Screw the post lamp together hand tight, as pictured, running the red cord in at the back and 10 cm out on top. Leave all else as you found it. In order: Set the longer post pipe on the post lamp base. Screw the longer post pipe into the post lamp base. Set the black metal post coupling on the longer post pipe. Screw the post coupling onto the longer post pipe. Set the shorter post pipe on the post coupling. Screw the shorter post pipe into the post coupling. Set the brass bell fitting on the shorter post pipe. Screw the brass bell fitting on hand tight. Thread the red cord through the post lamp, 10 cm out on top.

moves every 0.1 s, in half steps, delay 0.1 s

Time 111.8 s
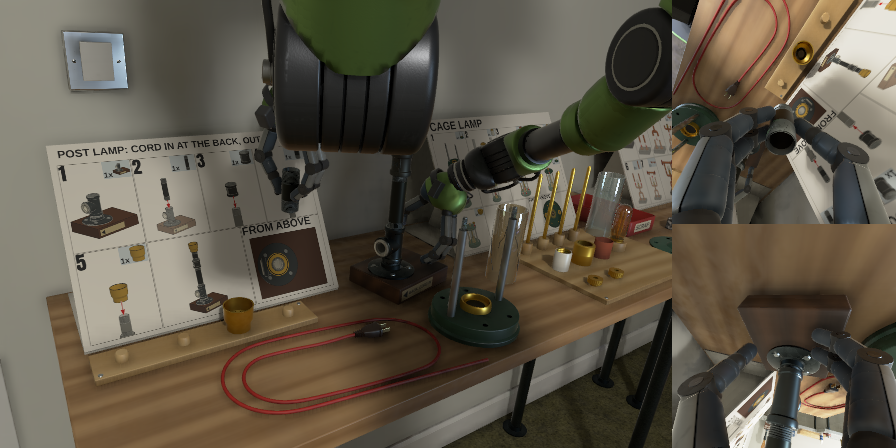C522 R543599474459590490568523430060t500461645i512538646m488538647e594507396 L489558433499600500410499545017t500518645i512482647m488483646e506509338

L608410573500470500500
L609412573500470500500t500493498
L612420576500470500500m500505499
L613434578500470500500i500506498
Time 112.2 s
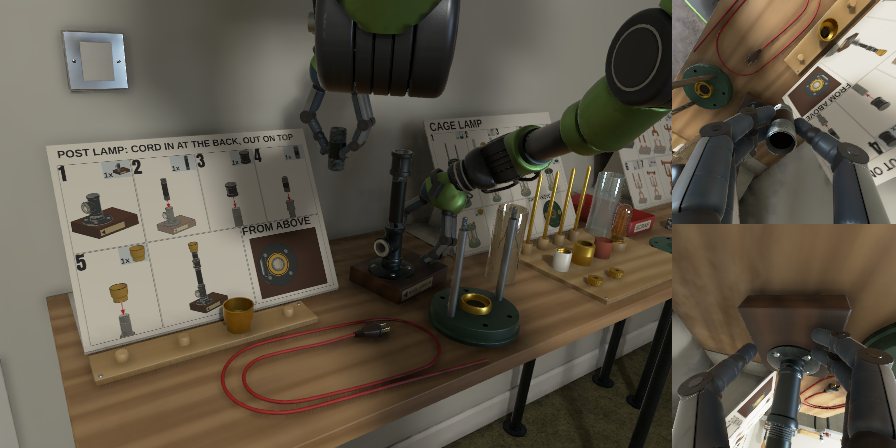C522 R543599474459590490568523430060t500461645i512538646m488538647e594507396 L505544444500600500404500529017t500518645i512482647m488483646e512501354

L610462575500472500500
Ri500522501 L603488570500476500500
L583506556500480500500t500495498
L564510544500484498500i500505498m500504498
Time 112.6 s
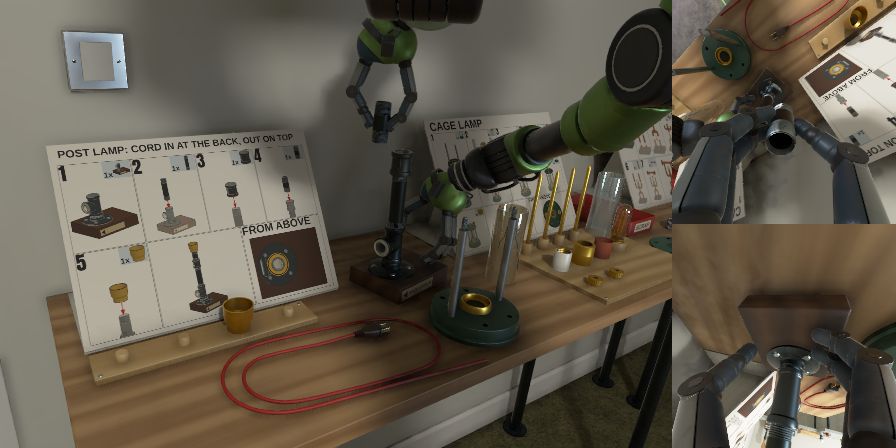C522 R543599474458590490568523430060t500461645i512538646m488538647e594507396 L522537456499600500401499514017t500518645i512482647m488483647e521486369

L540508526
L524504515
Lt500493498i500506498m500505498
Lt500492497i500508497m500506498
